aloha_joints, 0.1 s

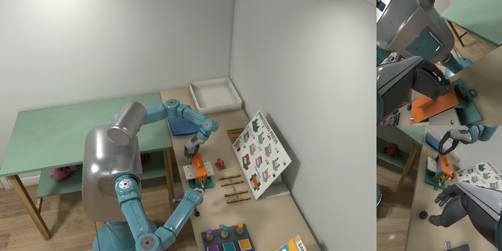R joints 107 84 -89 130 101 -56 -15, 425 -256 88, 0 1 -100, 51 86 0, 37, tips 15 21 124, 24 73 125, 6 73 125. L joints 108 13 -86 73 127 -107 -104, 470 55 117, 0 0 -100, 99 15 0, 18, tips 24 -27 124, 25 -64 127, 5 -56 123. Torso joints 173. Base. Camera 218 -1194 1423, 14 75 -65, 98 -21 -3
[1.876, 0.232, -1.495, 1.272, 2.218, -1.869, -1.822, 0.18, 0.024, -0.027, 0.124, 0.025, -0.064, 0.127, 0.005, -0.056, 0.123, 1.868, 1.461, -1.561, 2.275, 1.770, -0.973, -0.266, 0.39, 0.015, 0.021, 0.124, 0.024, 0.073, 0.125, 0.006, 0.073, 0.125, 0.173, 0.000, 0.000, 0.000]

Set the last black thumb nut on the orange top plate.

[1.881, 0.237, -1.494, 1.281, 2.219, -1.873, -1.816, 0.21, 0.024, -0.026, 0.123, 0.025, -0.066, 0.126, 0.005, -0.059, 0.123, 1.813, 1.455, -1.590, 2.264, 1.720, -0.913, -0.286, 0.39, 0.015, 0.020, 0.124, 0.024, 0.072, 0.125, 0.006, 0.073, 0.125, 0.173, 0.000, 0.000, 0.000]
